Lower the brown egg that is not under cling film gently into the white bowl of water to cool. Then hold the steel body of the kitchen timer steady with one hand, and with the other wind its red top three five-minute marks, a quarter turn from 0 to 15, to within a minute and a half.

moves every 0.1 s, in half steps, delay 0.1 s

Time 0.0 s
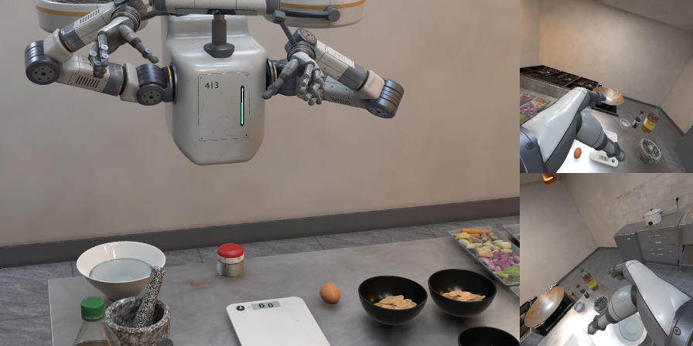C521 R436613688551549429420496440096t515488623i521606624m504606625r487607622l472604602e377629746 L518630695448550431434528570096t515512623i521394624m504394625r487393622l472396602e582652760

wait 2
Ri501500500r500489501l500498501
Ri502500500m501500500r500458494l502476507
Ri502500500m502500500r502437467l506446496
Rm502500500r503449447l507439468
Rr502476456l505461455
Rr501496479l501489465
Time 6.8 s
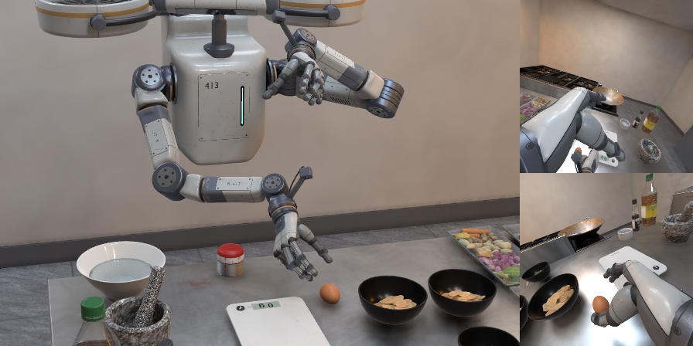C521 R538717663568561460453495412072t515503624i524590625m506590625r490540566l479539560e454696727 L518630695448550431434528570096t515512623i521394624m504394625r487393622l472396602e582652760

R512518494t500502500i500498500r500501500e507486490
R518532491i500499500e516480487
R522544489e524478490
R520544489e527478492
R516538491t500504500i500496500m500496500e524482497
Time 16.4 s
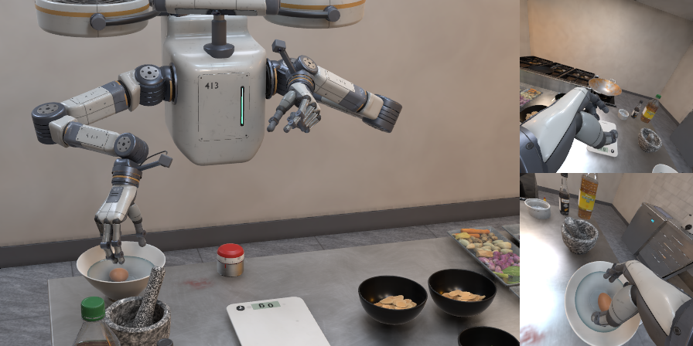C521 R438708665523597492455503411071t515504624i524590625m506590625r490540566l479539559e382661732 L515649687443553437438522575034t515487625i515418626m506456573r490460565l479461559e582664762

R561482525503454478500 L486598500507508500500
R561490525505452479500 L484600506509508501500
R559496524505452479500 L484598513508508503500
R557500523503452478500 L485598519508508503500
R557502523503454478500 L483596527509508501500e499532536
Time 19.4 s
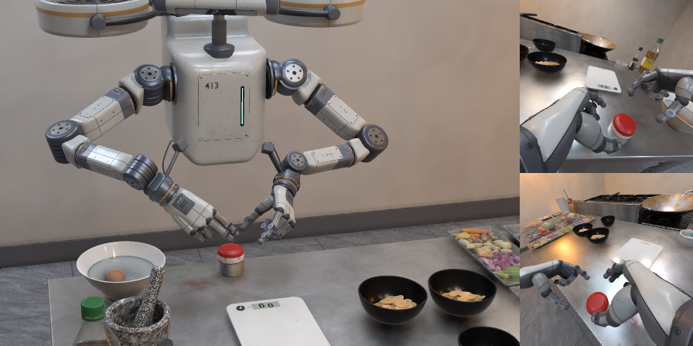C521 R484709687549574547564506424071t515504624i524590625m506590625r490540566l479539560e392672725 L501717699430559460453505588049t515497625i515410625m506456574r490460566l479461560e576692783

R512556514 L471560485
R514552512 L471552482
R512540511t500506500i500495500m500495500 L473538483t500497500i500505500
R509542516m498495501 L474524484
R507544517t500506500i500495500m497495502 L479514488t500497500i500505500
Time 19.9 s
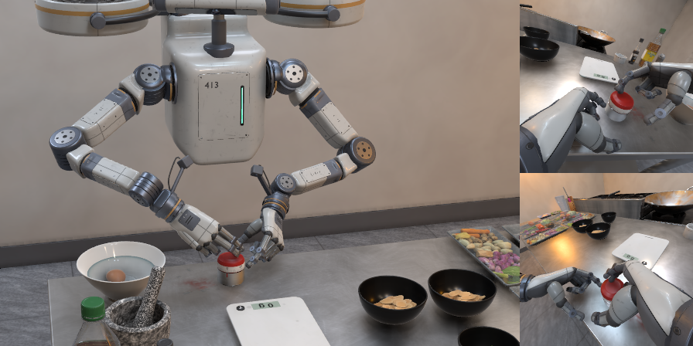C521 R487718689551574545564503423069t515505624i524589625m509588623r490540566l479539560e394676726 L495729695430558460453505588048t515496625i515411625m506456574r490460566l479461560e569698780

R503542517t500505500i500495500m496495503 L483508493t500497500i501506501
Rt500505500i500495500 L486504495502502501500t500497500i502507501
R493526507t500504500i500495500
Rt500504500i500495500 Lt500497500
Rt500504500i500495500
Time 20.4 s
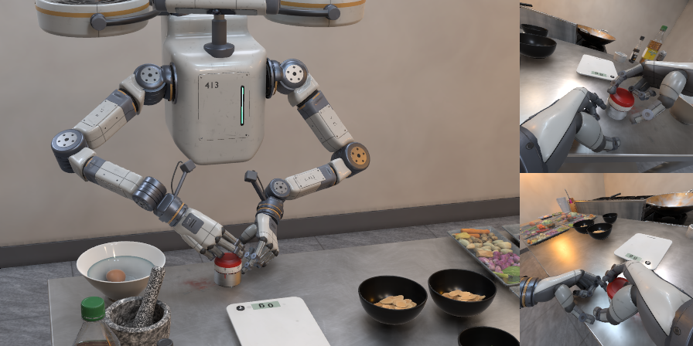C521 R489721690551574544564501423054t515514624i524580625m511586624r490540566l479539560e394678726 L493731693430559459452505588041t515492625i513414625m506456574r490460566l479461560e566701779

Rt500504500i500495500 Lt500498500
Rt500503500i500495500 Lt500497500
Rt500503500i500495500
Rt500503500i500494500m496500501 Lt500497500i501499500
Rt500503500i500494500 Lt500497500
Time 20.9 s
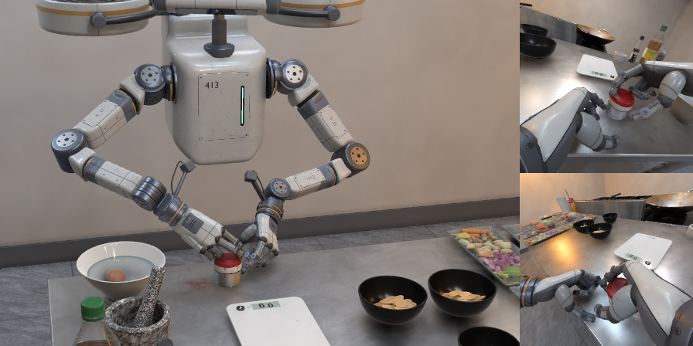C521 R489721690551574544564501423046t515518624i524573626m511586624r490540566l479539560e394677726 L493731693430559459452505588038t515488625i514415626m506456574r490460566l479461560e566701779

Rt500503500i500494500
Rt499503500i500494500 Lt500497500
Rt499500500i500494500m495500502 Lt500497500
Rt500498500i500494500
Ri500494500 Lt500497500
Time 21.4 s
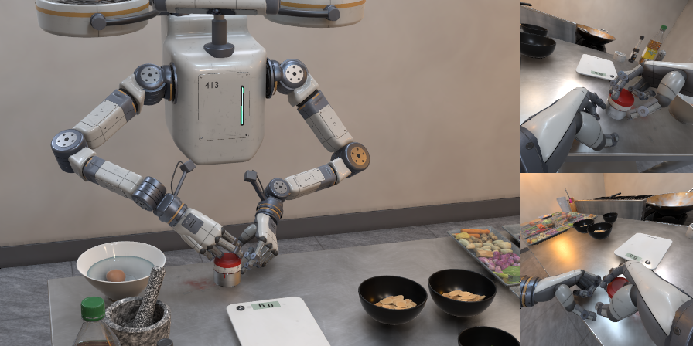C521 R489721690551574544564501423038t515522624i524563626m511587623r490540566l479539560e394677727 L492731694430559459452505588034t515484625i513413625m506456574r490460566l479461560e566701779

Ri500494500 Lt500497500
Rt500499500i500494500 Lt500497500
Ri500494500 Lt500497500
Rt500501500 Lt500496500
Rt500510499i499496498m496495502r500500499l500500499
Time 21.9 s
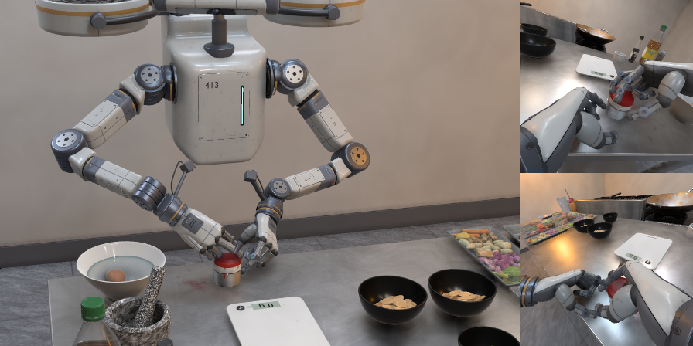C521 R489721690551574544564501423036t515520624i524554626m511587623r490540566l479539560e394677727 L492731694430559459452505588030t515480625i513413625m506456574r490460566l479461560e566701779

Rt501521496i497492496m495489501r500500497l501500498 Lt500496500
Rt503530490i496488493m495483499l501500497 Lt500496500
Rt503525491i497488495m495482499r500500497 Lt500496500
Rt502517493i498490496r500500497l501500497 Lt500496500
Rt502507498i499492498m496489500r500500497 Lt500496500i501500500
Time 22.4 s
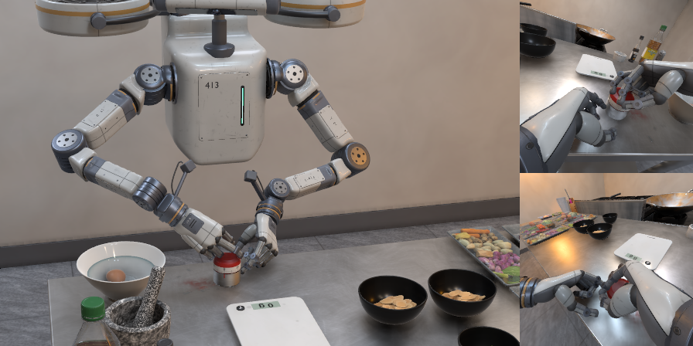C521 R489721690551574544564501423010t515540620i521548623m510582623r490540563l479539557e395678726 L492731694430559459453505588025t515474625i514414625m506456574r490460566l479461560e566701779

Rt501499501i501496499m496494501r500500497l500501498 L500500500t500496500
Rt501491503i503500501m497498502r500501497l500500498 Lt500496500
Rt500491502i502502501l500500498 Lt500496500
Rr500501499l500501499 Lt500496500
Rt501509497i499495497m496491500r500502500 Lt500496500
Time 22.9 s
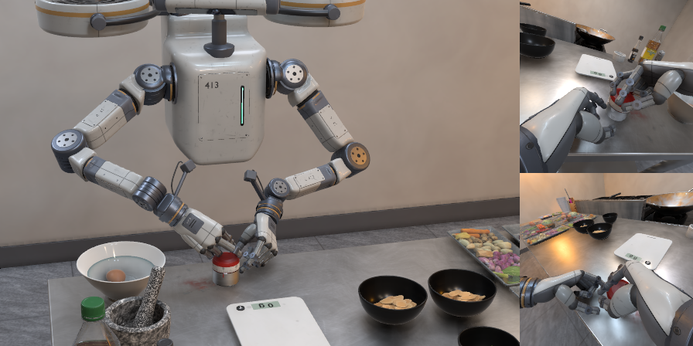C521 R489721690551574544564501423016t515534623i523549625m510580623r490540559l479539553e395677726 L492731694430559459453505588019t515469625i515413625m506456574r490460566l479461560e566700779

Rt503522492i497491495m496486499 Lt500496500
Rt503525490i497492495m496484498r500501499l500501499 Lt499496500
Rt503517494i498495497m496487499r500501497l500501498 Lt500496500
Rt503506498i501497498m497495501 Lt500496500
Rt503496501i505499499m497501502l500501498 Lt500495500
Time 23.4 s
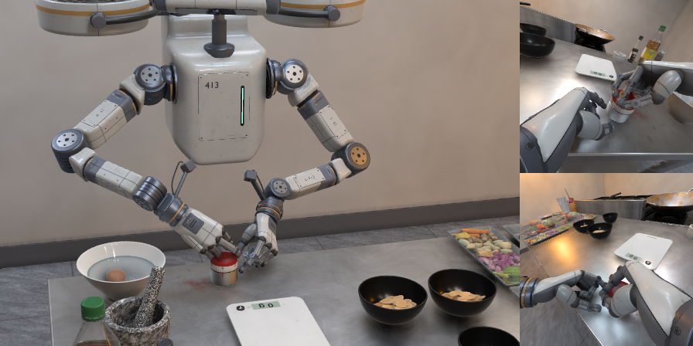C521 R489721690551574544564501423003t512541620i518548624m509572622r490542557l478541552e395678726 L492731694430559459453505588013t515463625i515413625m506456574r490460566l479461560e566700779

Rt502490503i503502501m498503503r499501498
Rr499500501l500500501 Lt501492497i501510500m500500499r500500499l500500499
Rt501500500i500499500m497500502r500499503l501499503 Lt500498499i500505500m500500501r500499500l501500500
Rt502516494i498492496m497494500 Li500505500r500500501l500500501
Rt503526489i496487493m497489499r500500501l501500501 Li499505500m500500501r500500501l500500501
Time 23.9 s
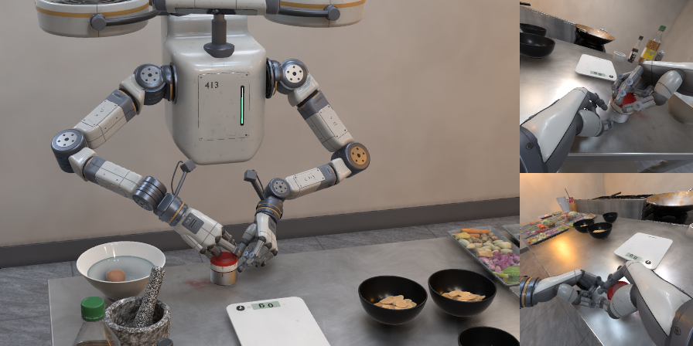C521 R489721690551574544564502423013t515534623i524549625m509573622r490542557l478541552e395677726 L492731694430559459453505588002t516454623i515420625m506456574r490460565l479461559e566700779

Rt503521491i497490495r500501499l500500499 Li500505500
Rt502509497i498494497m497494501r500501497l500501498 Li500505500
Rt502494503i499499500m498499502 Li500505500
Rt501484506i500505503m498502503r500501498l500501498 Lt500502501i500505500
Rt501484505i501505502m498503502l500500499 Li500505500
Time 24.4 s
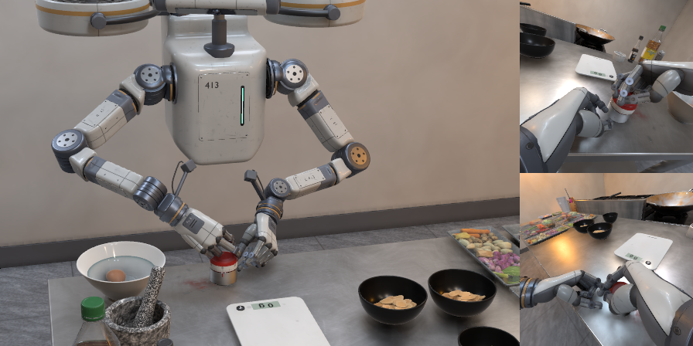C521 R489721690551574544564501423000t513549618i523544623m509571622r490543556l478542551e395677726 L492731694430559459453505588001t515457624i515425625m506456574r490460566l479461560e566700779

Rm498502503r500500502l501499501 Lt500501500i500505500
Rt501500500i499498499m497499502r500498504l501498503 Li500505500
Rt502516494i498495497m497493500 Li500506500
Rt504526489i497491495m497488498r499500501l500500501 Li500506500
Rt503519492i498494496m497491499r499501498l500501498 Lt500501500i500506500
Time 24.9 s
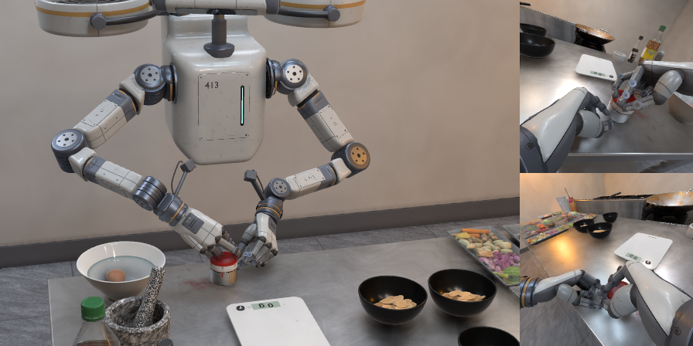C521 R489721690551574544564501423004t513539621i522544624m509572622r490542559l479540553e395677726 L492731694430559459453505588000t515458624i515434626m506456574r490460566l479461560e566700779

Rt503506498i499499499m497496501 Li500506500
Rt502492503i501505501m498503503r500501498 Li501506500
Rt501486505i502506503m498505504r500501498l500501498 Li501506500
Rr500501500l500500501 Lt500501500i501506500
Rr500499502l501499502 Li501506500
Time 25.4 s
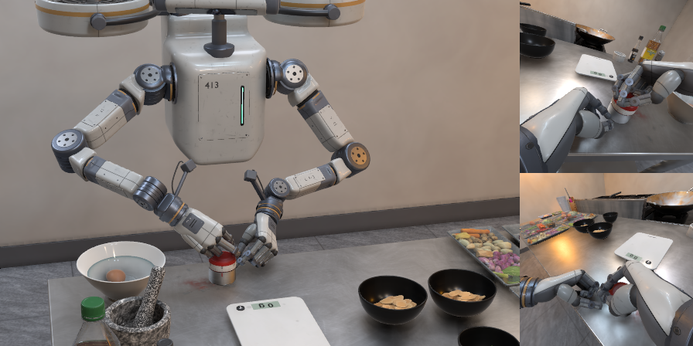C521 R489721690551574544564502423000t512544620i523546624m508569621r490543556l478542551e395677726 L492731694430559459453505588000t515459624i516442626m506456575r490460566l479461560e566700779

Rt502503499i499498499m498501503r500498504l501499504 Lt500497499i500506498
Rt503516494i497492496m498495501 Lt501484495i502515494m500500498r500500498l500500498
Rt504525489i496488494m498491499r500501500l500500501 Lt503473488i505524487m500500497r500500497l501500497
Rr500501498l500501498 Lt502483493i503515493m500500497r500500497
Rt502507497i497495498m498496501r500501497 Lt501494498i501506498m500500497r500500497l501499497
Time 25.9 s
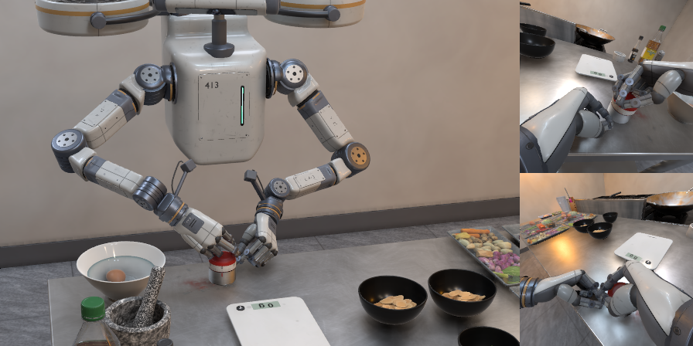C521 R489721690551574544564502423000t514545619i525546624m508568621r490542559l478541554e395677726 L492731694430559459453505588000t514457624i517448625m506456573r490460565l479461558e566700779

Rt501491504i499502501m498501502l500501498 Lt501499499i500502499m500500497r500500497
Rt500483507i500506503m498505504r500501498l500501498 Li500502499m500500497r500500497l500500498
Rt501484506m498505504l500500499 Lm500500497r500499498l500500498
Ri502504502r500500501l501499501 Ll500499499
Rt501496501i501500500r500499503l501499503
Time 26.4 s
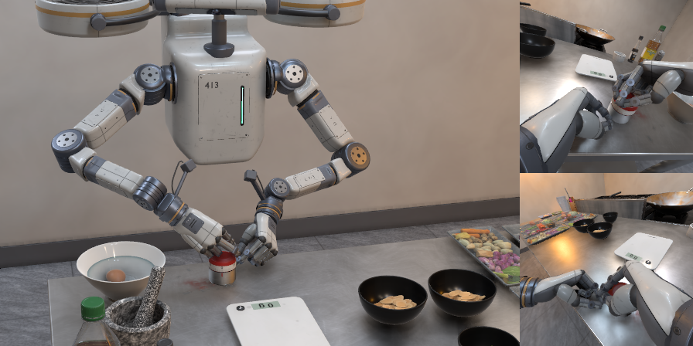C521 R489721690551574544564502423003t513541621i524548625m508569622r490543556l478542551e395677726 L492731694430559459453505588000t515458624i517446625m506456568r490460560l479460555e566700779

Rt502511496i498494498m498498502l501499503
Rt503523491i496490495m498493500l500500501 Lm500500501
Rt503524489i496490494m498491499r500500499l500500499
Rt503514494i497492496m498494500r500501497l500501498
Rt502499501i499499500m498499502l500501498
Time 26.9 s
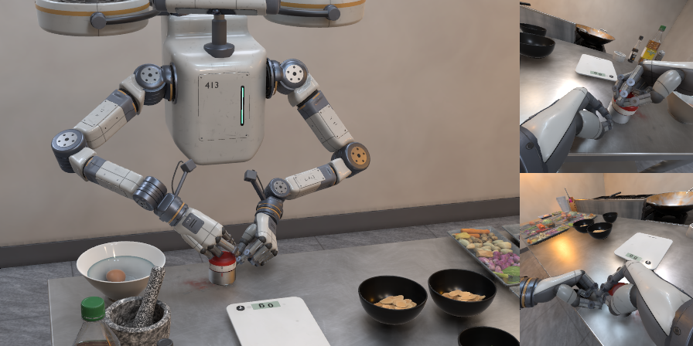C521 R489721690551574544564502423000t513549618i523544623m508567622r490542559l478541553e395677726 L492731694430559459453505588000t515458623i517446625m506456568r490459560l479459554e566700779

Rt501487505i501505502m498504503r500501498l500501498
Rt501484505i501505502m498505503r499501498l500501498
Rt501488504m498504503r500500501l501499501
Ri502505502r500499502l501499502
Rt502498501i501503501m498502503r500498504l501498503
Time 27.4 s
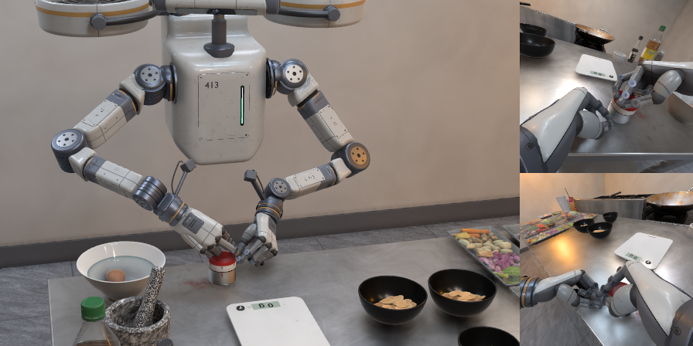C521 R489721690551574544564502423005t513538621i523546624m508569622r490543556l478542551e395677726 L492731694430559459453505588000t515458623i517446625m506456568r490459560l479459554e566700779

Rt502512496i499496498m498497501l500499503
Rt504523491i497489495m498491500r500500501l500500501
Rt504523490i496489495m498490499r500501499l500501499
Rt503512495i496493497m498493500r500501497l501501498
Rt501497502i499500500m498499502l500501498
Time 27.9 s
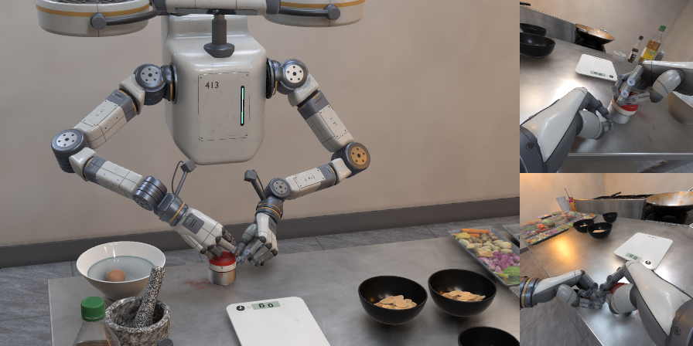C521 R489721690551574544564502423000t514552617i524543623m508567622r490542559l478541553e395677726 L492731694430559459453505588000t515458623i517446625m506456568r490459560l479459554e566700779

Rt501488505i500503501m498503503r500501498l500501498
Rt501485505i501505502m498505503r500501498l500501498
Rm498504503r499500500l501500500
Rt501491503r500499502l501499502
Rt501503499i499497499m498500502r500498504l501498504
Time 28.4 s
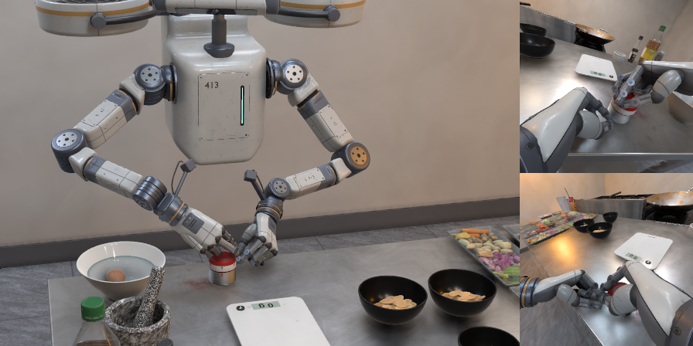C521 R489721690551574544564502423005t514539622i525549625m508569622r490543556l478542551e395677726 L492731694430559459453505588000t515458623i517446625m506456568r490459560l479459554e566700779

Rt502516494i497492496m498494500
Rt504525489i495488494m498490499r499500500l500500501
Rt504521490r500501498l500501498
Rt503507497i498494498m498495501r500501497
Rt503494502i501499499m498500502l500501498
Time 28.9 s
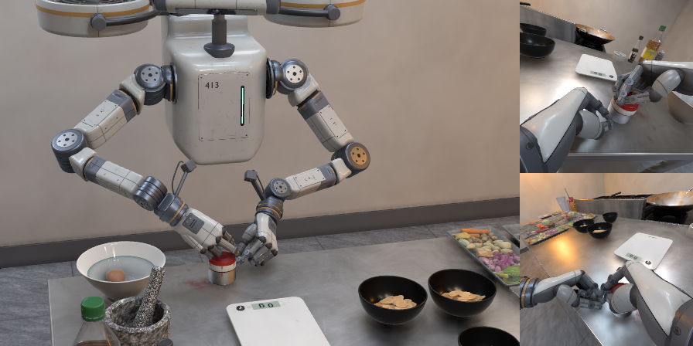C521 R489721690551574544564502423000t512552617i522545624m508566621r490542559l478541553e395677726 L492731694430559459453505588000t515458623i517446625m506456568r490459560l479459554e566700779

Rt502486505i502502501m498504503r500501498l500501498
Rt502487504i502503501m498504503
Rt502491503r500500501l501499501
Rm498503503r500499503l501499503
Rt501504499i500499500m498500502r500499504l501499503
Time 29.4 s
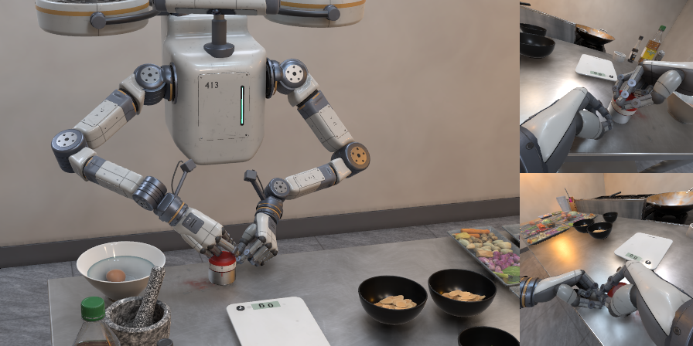C521 R489721690551574544564502423004t513539622i524547624m508569622r490543556l478542551e395677726 L492731694430559459453505588000t515458623i517446625m506456568r490459560l479459554e566700779

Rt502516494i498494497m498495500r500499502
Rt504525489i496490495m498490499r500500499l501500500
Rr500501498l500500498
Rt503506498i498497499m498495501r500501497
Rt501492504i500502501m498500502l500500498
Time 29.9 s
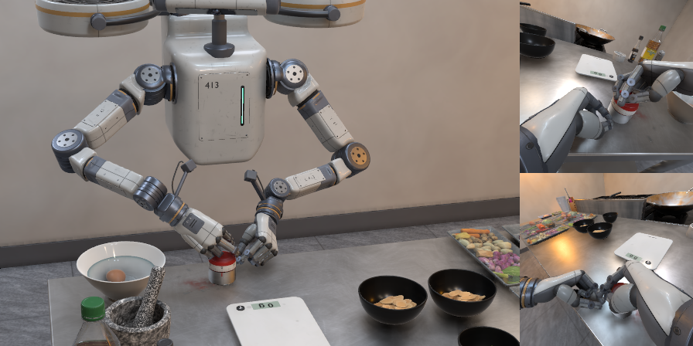C521 R489721690551574544564502423000t514554616i524543623m508566621r490542558l479541553e395677726 L492731694430559459453505588000t515458623i517446625m506456568r490459560l479459554e566700779

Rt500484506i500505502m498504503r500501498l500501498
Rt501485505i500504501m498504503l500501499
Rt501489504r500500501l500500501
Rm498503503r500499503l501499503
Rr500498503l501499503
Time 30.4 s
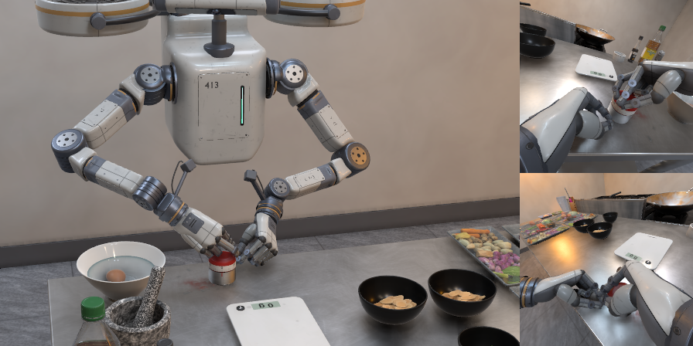C521 R489721690551574544564502423003t512539622i523545624m508569622r490543557l478541551e395677726 L492731694430559459453505588000t515458623i517446625m506456568r490459560l479459554e566700779

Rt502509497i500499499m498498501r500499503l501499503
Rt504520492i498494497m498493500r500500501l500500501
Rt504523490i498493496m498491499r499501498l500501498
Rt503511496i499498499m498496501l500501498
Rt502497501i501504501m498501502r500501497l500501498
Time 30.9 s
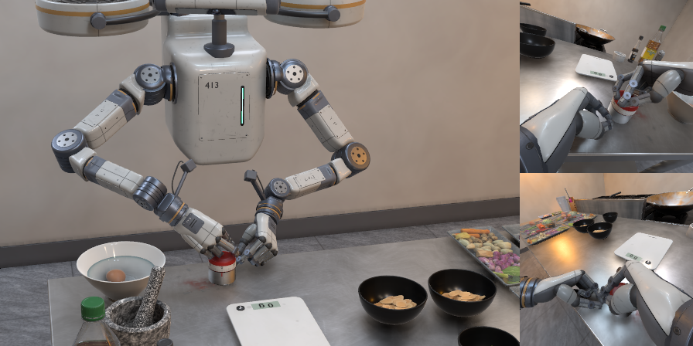C521 R489721690551574544564502423000t512548619i523541622m508567621r490542559l478541554e395677726 L492731694430559459453505588000t515458623i517446625m506456568r490459560l479459554e566700779

Rt501488505i502507503m498505504r500501498l500501498
Rt501488504l500500499
Ri502505502m499504503r500499501l500499501 Li500502499
R493524507t501488502i502510502m499507503r500499502l501498502 L503500500t500508501i499493501m500500501r500500502l500500501
R493520507t501476502i503526503m499515503r500498506l501498503 L504500501t500527502i498475502m500500504l500500502
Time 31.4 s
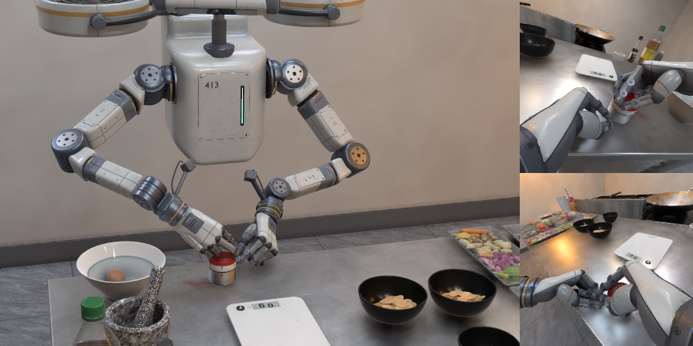C521 R489721690551574544564502423005t513539623i525548625m508569622r490543556l478541551e395677726 L492731694430559459453505588000t515458623i517446625m506456568r490459560l479459554e566700779

R495514507t501468501i500541501m498520503r500497506l501499504 L507498500t500538501i498464501m500500505
R497506505t501474500i498530499m498520503r500499507 L507496500t500532499i498470499m500501504r500500502l500500502
R497498500i497517498m497519503l500500502 L507494500m500500502
R495490497i498505498m497515502r500500502l500500502 L509494501t500506499i500495499m500500501r500500502l500500502
R496476492t501499500m498505500r500500501 L512492501r499500502
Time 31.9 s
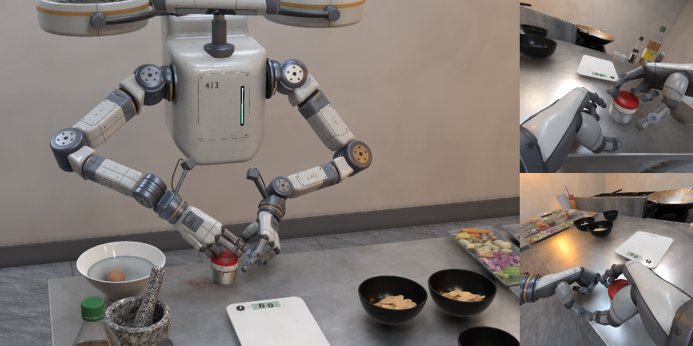C521 R488720691549574546565505424068t514505624i525588626m507589625r490540565l479540556e394677726 L494730694430559460453505588048t515496624i514409626m506457573r490459563l478459557e567700780

R494470491i499501499m500497500l500500502 L513488499l500501501
R490472486l500500502 L509486497r500500502l500501501
R486476478m501496500 L509484494r500501501
R482484473 L510484492i500501499
R480490469m500499500 L508484491l501501501
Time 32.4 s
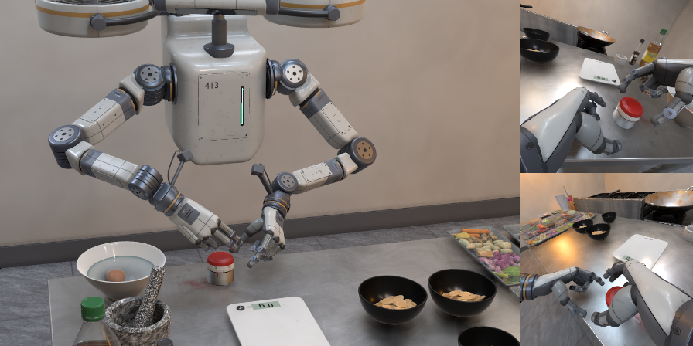C521 R485713687549574547564506424071t515504624i524590625m506591625r490540566l478539559e394674725 L497726693430559460453504588050t515498624i515408626m506456574r490460566l478460559e570696779

R481494472 L505486489
R483498476 L502488490e508488486
R484502477 L502488490e508488486
R488504479 L501490491
R490504483 L500492493
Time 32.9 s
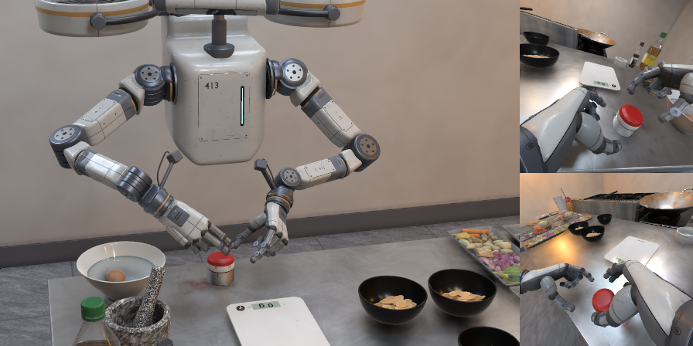C521 R480712680549574547565506424071t515504624i524590625m506590625r490540566l478539559e395674724 L498722691430559460453505588050t515498624i515409625m506456574r490460566l479461560e572694776

R490504486 L499494494
R494506491 L499496494
R496506495 L498498496
hold
hold
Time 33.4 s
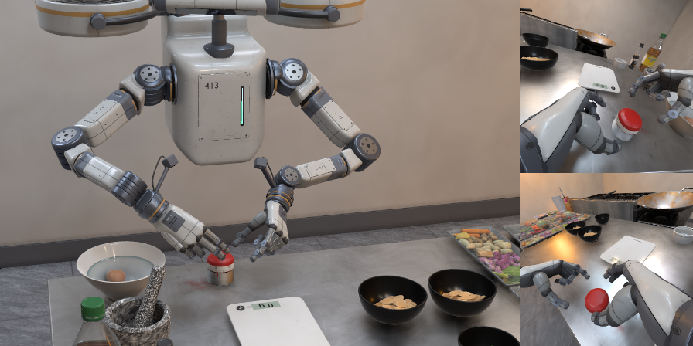C521 R479713677549574547565506424071t515504624i524590625m506590625r490540566l478539559e396674723 L498721690430559460453505588050t515498624i515409625m506456574r490460566l479461560e572694775

hold
R503510502 L492512497
R507520507 L484524491
R510530510 L473532486
R514534512 L467538482
